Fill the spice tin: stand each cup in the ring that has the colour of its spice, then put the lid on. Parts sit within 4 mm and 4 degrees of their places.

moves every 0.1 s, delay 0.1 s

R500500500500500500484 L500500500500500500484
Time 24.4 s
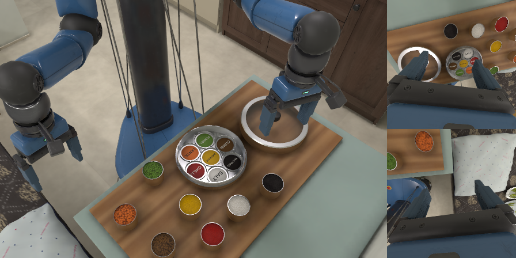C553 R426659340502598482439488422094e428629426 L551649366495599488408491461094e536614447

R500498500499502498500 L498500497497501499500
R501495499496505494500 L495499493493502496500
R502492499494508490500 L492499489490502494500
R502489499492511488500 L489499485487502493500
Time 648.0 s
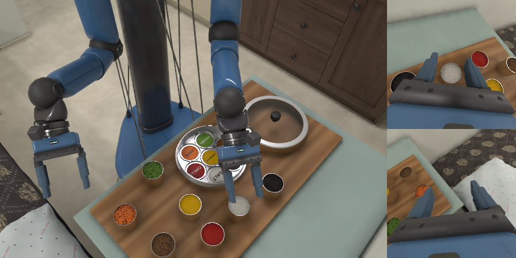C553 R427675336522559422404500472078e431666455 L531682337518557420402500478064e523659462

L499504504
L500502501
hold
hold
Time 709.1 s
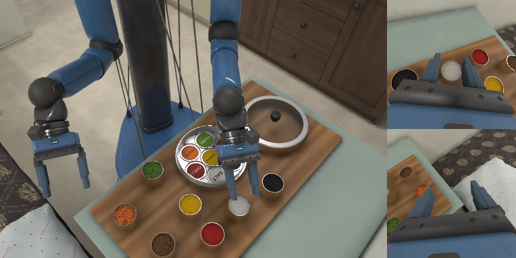C553 R427675336522559422404500472078e431666455 L531683338518557420402500478046e523660464

hold
hold
hold
L501506497
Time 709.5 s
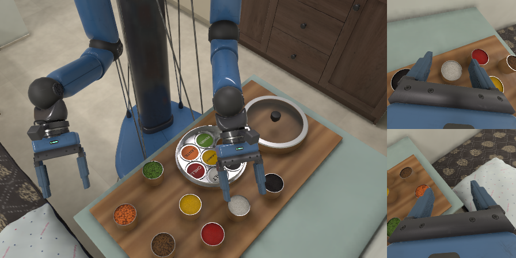C553 R427675336522559422404500472078e431666455 L531683338518557420402500478078e523660464

L501512494
L501514494
L501512495
L501509496
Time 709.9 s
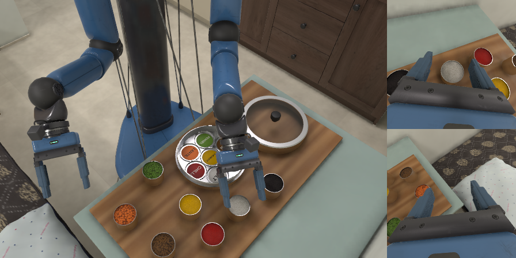C553 R427675336522559422404500472078e431666455 L532688336518558420402500478078e523659463

L501506497500500500467
L500503499
L500502499
hold
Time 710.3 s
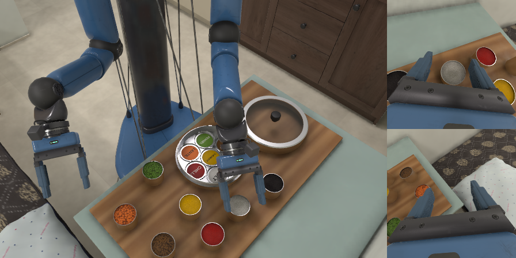C553 R427675336522559422404500472078e431666455 L532691334518557420402500478078e523659461

hold
hold
hold
hold
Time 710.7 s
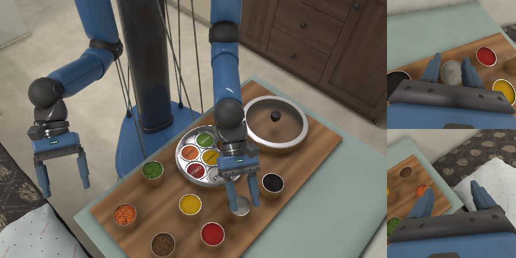C553 R427675336522559422404500472078e431666455 L532691334518557420402500478045e523659461

hold
L500492501
L500484501500500500533
L499478504
L498478507
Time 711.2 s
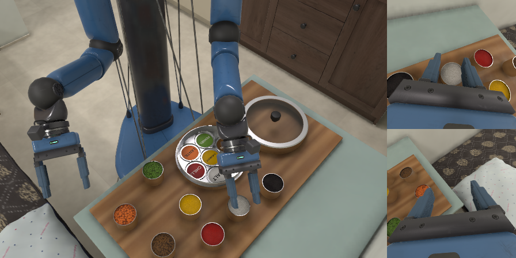C553 R427675336522559422404500472078e431666455 L532686335518557420402500478045e523659461

L498489508
L499501506
L500504503
L500502501
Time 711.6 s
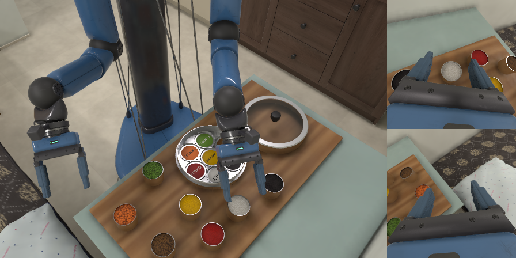C553 R427675336522559422404500472078e431666455 L531683338518557420402500478078e523660464

hold
hold
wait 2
L501506498
L501512495
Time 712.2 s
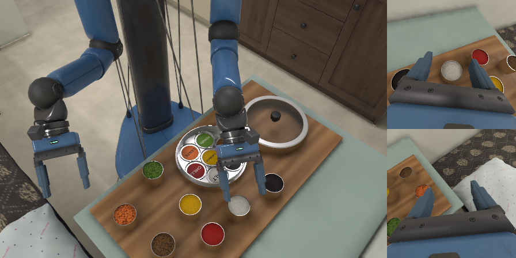C553 R427675336522559422404500472078e431666455 L531683338518557420402500478078e523660464

L501514494
L501513494
L501509496
L500505497500500500467
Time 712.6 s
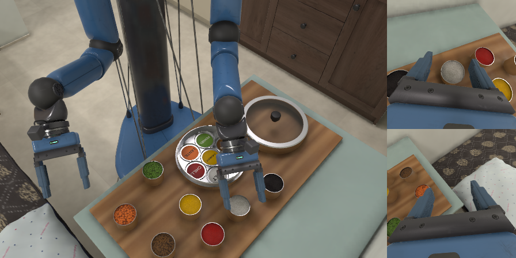C553 R427675336522559422404500472078e431666455 L532690335518558420402500478078e523659462

L500503499
L500502500
L500501500
hold
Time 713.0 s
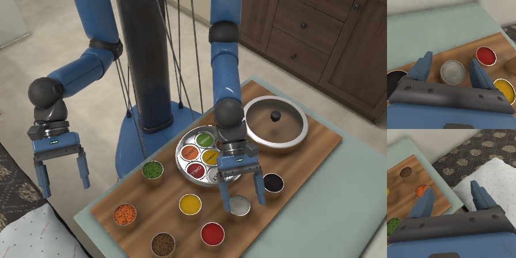C553 R427675336522559422404500472078e431666455 L532691335518558420402500478073e523659461

hold
hold
hold
hold
L500492500
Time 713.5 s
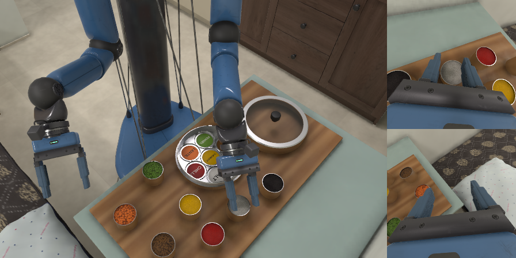C553 R427675336522559422404500472078e431666455 L532691334518558420402500478045e523659461

L500484501500500500533
L499478504
L499478507
L499489508
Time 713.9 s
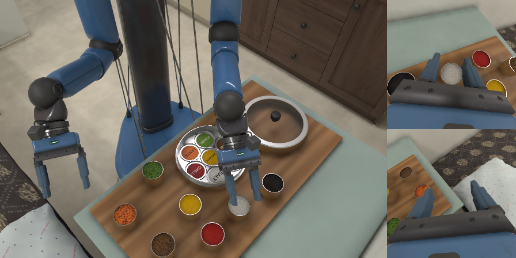C553 R427675336522559422404500472078e431666455 L532684336518558420402500478056e523659462

L499501507
L499504503
hold
L500501500
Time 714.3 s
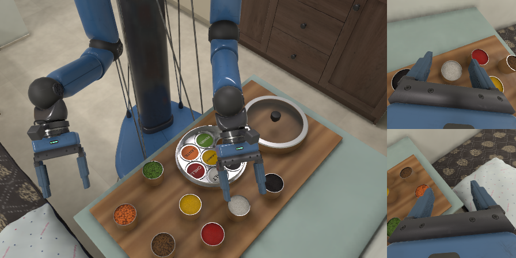C553 R427675336522559422404500472078e431666455 L531683338518558420402500478078e523660464

hold
L500501500
L501506498
L501511495
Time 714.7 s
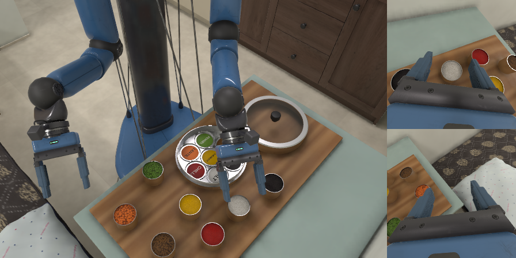C553 R427675336522559422404500472078e431666455 L531684338518558420402500478078e523660464

L501513494
L501513494
L501509496
L501505498500500500467
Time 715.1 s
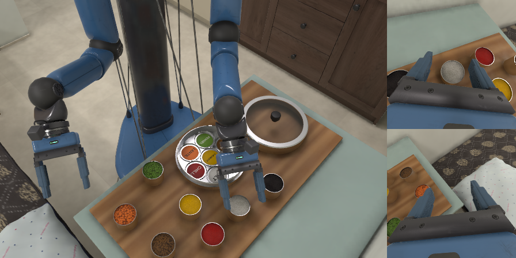C553 R427675336522559422404500472078e431666455 L532690335518558420402500478078e523659462

L500503499
L500502499
hold
L500500500
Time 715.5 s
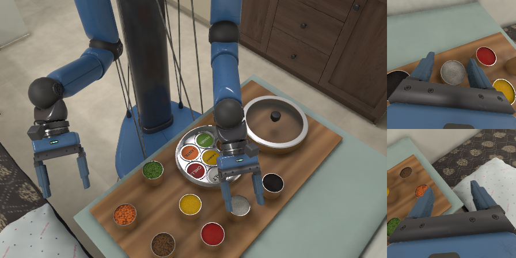C553 R427675336522559422404500472078e431666455 L532691334518558420402500478063e523659461

hold
hold
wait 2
L500492500
L500484501500500500533
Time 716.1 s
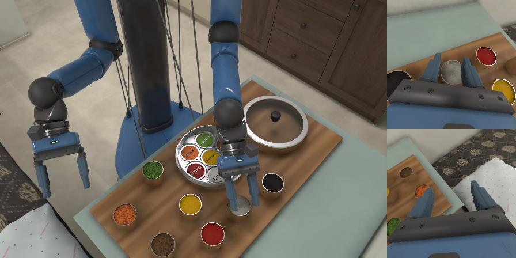C553 R427675336522559422404500472078e431666455 L532691334518558420402500478045e523659461

L499479504
L498478508
L498489508
L499501506
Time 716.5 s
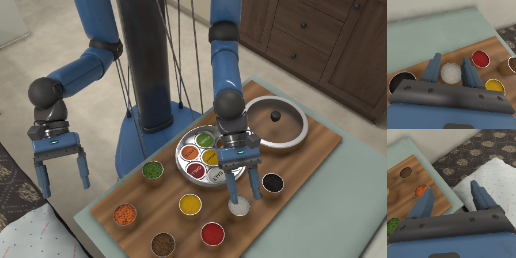C553 R427675336522559422404500472078e431666455 L531683336518558420402500478045e523659462

L500504503
hold
hold
hold
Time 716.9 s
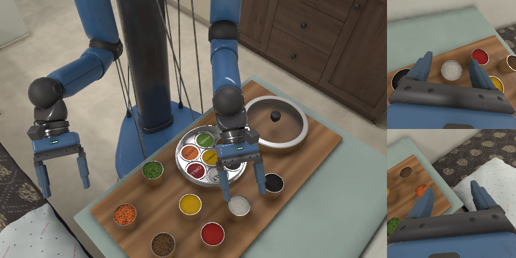C553 R427675336522559422404500472078e431666455 L531683338518558420402500478078e523660464

hold
L500506498
L501513495
L501514493
L501512494
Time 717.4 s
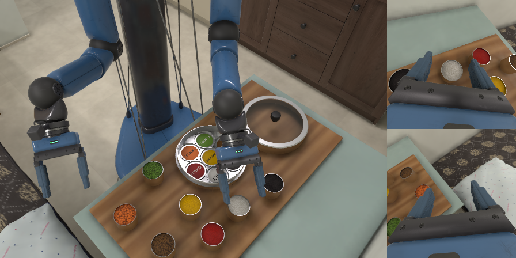C553 R427675336522559422404500472078e431666455 L531686337518558420402500478078e523659463

L501509496
L501506498500500500467
L500503499
L500502499
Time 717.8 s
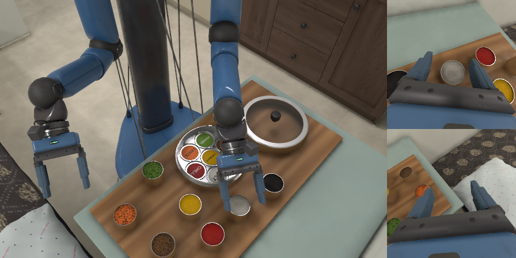C553 R427675336522559422404500472078e431666455 L532690335518558420402500478078e523659461

hold
hold
hold
hold
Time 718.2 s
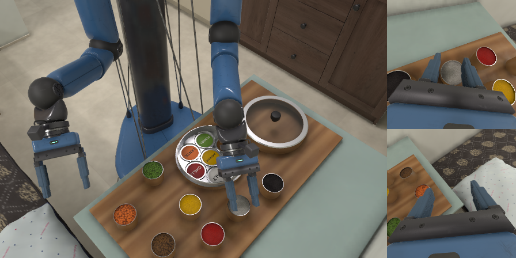C553 R427675336522559422404500472078e431666455 L532691334518558420402500478045e523659461

hold
L500492501
L500484501500500500533
L499479504
L498478507
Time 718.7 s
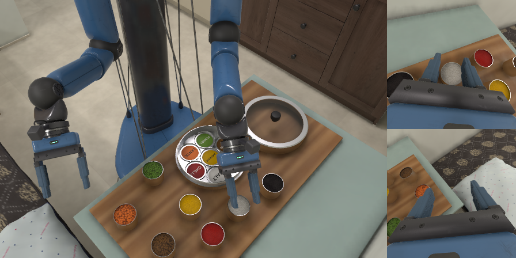C553 R427675336522559422404500472078e431666455 L532688335518558420402500478045e523659461

L498489508
L499501506
L500504503
L500502501
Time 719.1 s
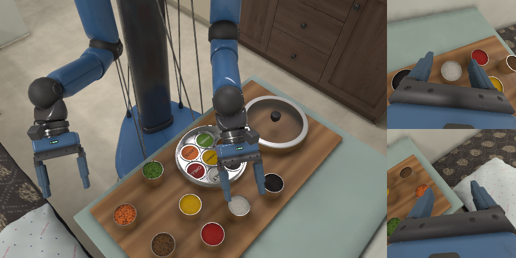C553 R427675336522559422404500472078e431666455 L531683338518558420402500478078e523660463

hold
hold
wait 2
L501506497
L502512495
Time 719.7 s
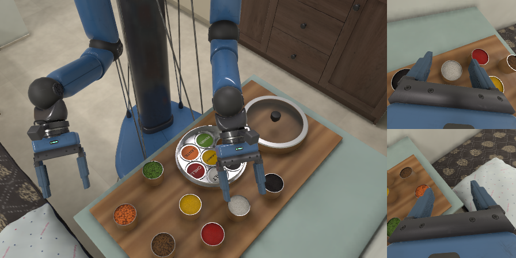C553 R427675336522559422404500472078e431666455 L531683338518558420402500478078e523660464

L502513494
L501512494
L500509496
L500506498500500501467
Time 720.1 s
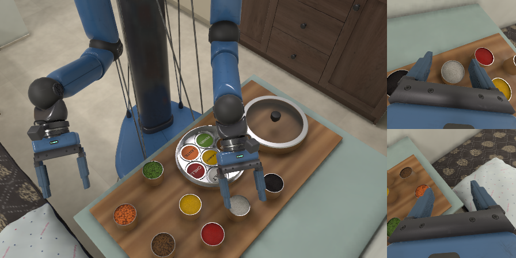C553 R427675336522559422404500472078e431666455 L532689335518558420402501478078e523659462

L500503499
L500502499500500500500
hold
L500500500
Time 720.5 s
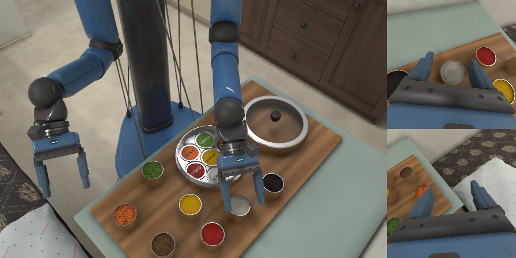C553 R427675336522559422404500472078e431666455 L532691335518558420402500478067e523659461

hold
hold
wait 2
L500492500
L500484501500500500533
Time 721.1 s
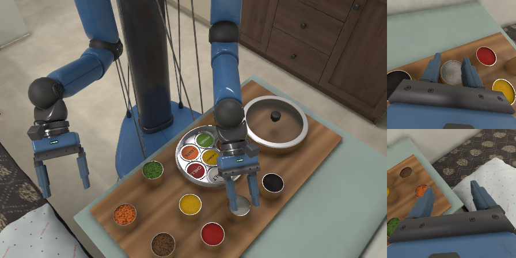C553 R427675336522559422404500472078e431666455 L532691334518558420402500478045e523659461

L499478504
L498478508
L498489508
L499501506
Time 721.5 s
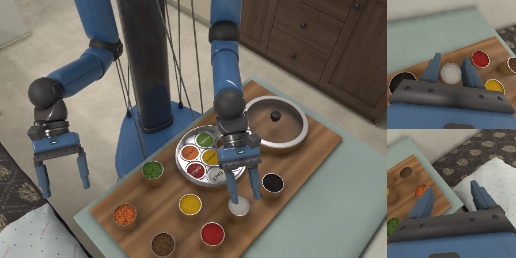C553 R427675336522559422404500472078e431666455 L532683336518558420402500478049e523659462

L500504503
L500502501
hold
hold
